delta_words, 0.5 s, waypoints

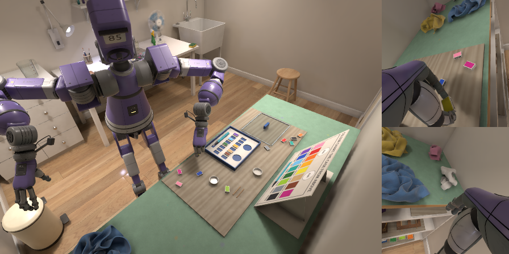R -574 667 421, 0 100 0, 10 0 -100, 96, tips 15 -12 123, 21 106 124, 4 106 125, -13 107 122. L 12 787 716, 0 100 0, 11 0 99, 14, tips 15 -26 124, 15 -67 125, 7 -44 67, -10 -41 59. Base. Camera 854, -2 65 76, 100 3 0

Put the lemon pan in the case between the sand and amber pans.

R right 0t500500500i500500500r500500500 L right 82 up 2 away 27 ccw 21 close 14t501494498i501506498m500500498r500499499 B500500500
